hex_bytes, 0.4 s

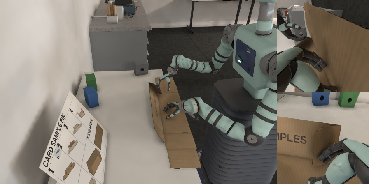R 159 731 1189, 3 80 -59, -95 20 23, 41, tips 13 12 104, 18 64 105, 4 67 105. L 157 766 984, -71 70 -1, 7 5 -100, 43, tips 12 -12 104, 17 -67 105, 3 -67 105. Base. Camera 1511, 0 53 85, 100 1 0

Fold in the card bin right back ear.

87587E8A37EF7DC84C7D98008008008068107F280080080080080080080080080080980080080080E80080B800800800800800800
